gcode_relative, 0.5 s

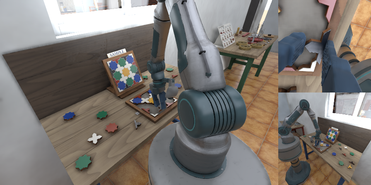R 408 -105 55, -23 -8 -97, -91 -33 24, 33. Base. Camera -172 272 611, 78 -31 -55, -40 -92 -4

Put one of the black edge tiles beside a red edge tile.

G91 G1 X-0.6 Y-0.5 Z-17.5 A0.0 B0.0 C-0.4 S23.0
